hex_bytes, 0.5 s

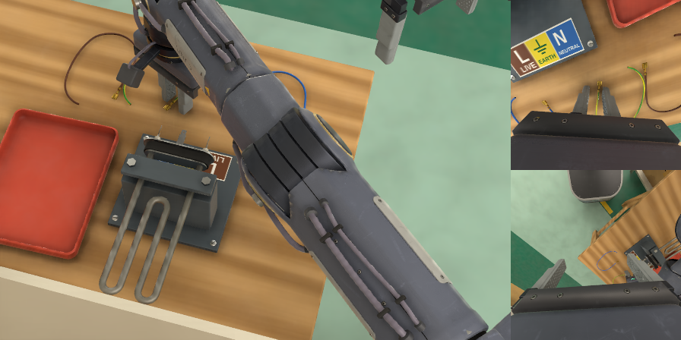R 217 699 601, 0 100 0, -79 0 -61, 110. L -66 1000 709, 0 100 0, -75 0 66, 22. Camera 1012, 4 86 51, 100 -5 0

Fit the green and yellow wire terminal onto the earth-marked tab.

800800800800800800000800800800800800800F2E
